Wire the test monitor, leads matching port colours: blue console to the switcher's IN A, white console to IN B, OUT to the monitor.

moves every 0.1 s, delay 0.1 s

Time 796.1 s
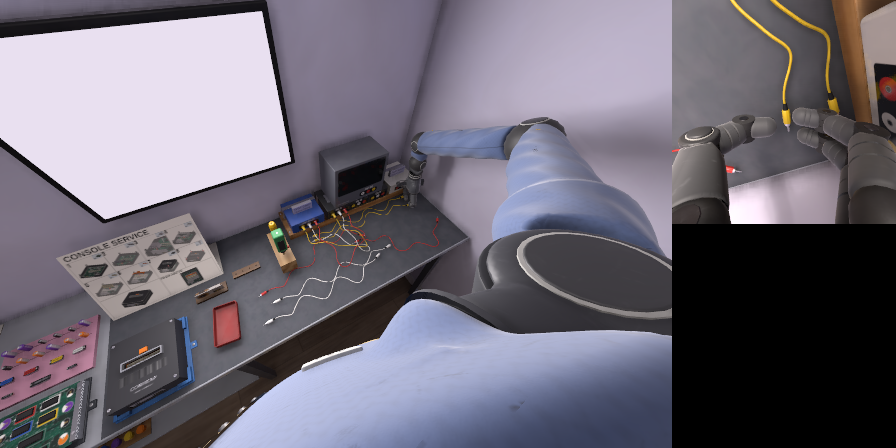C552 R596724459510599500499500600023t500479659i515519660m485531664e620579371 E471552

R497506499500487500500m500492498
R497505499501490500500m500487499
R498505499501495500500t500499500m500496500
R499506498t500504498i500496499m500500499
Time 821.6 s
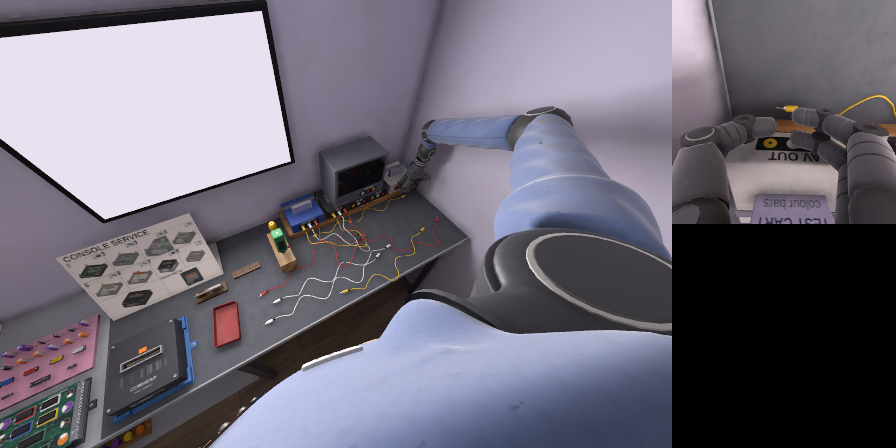C552 R596714476494599509411499454016t500480659i515518660m485518660e620573372 E471552

Rm500492503
Rm500491502
Rm500494503
Rm500497503
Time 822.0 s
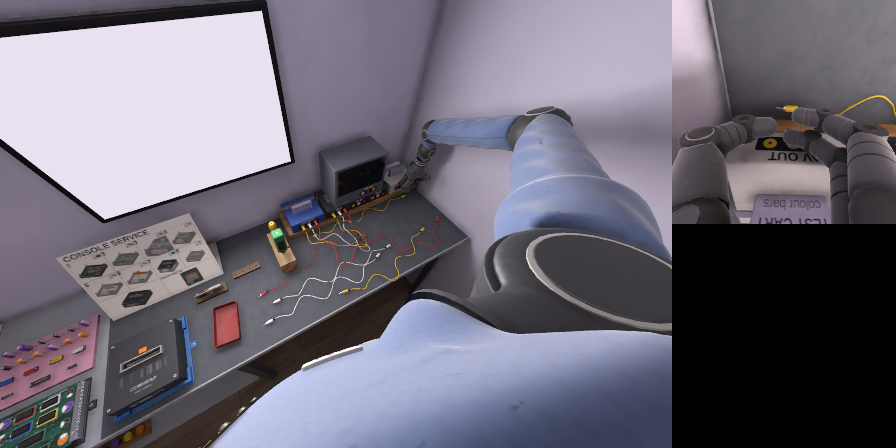C552 R596714476494599509411499454011t500480659i515518660m485508664e620574372 E471552

Rm500501505
Rm500503505
Rm500504505
Rm500505505
Rm500505505
Rm500505505
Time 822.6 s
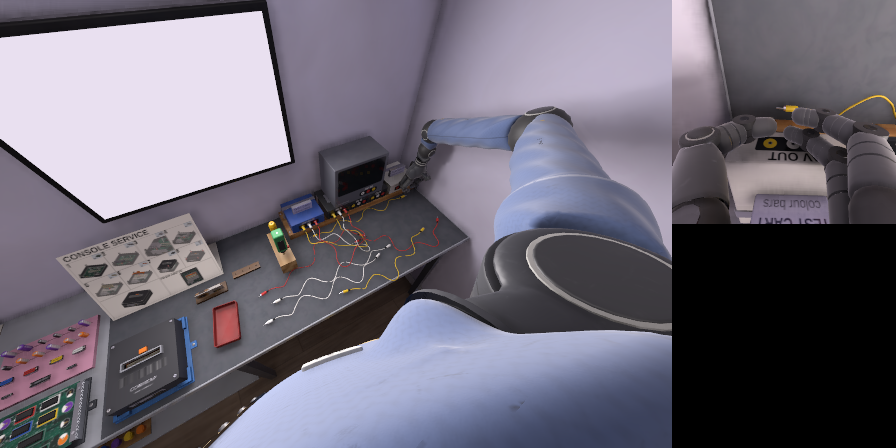C552 R596714476494599509411499454012t500480659i515518660m485511672e620573372 E471552

R499499499m500506504
R499502499
R499507500
R499511501
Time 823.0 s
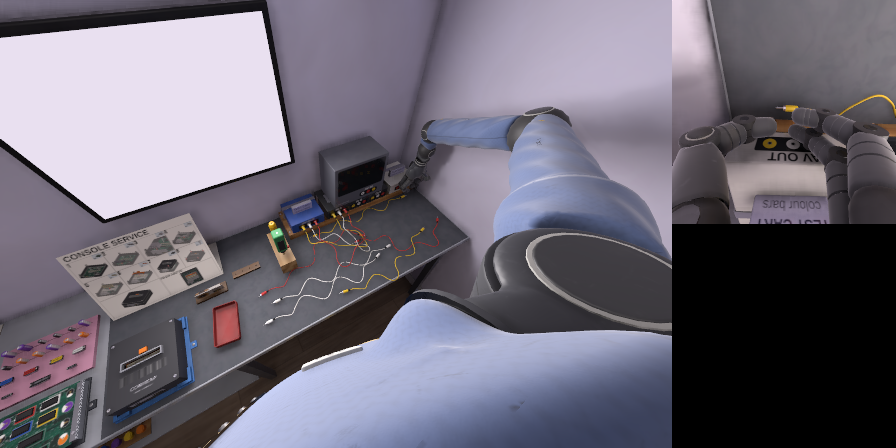C552 R596714476494599509411499454016t500480659i515518660m485518678e620574373 E471552

R498515502501499499500
R497516502
R498515500
R500512499
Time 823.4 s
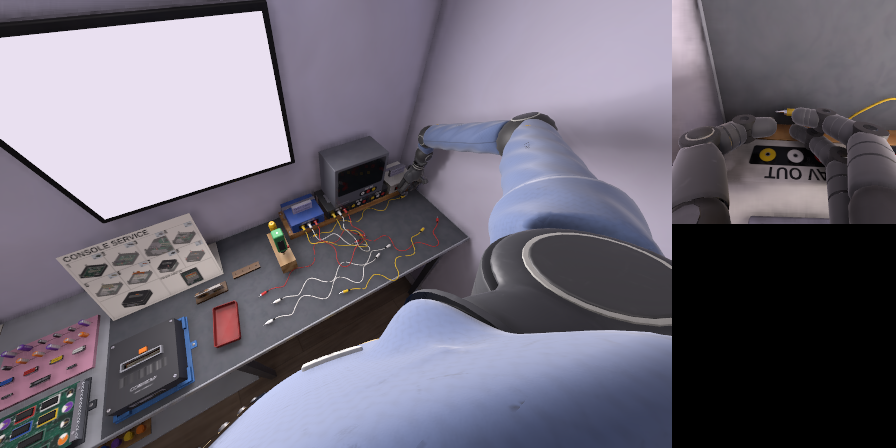C552 R595721478495599509412500453016t500480659i515518660m485519678e616578374 E471552

R499508498500501500500
R501504493500508500500
R503500487501515499500e505502497
R505498481501521499500
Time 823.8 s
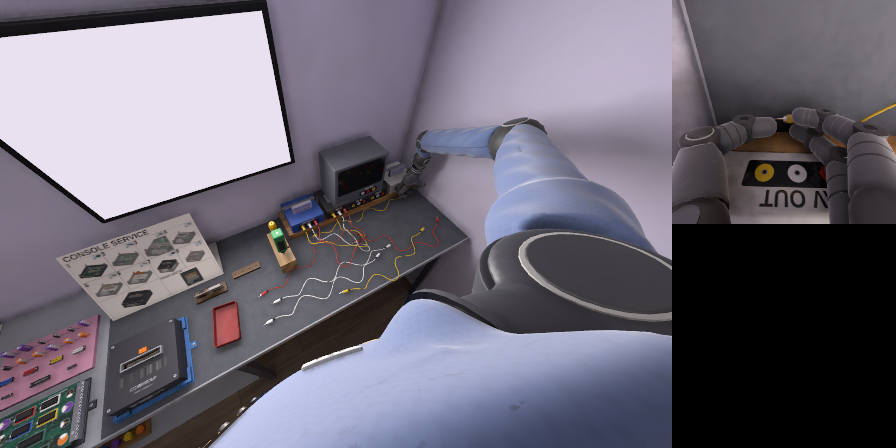C552 R596726477495599509409500458016t500480659i515518660m485518678e614581374 E471552

R504498477500527500500m500501501
R505498476500529500500m500500501
R504498476500530500500
R505498476500529500500
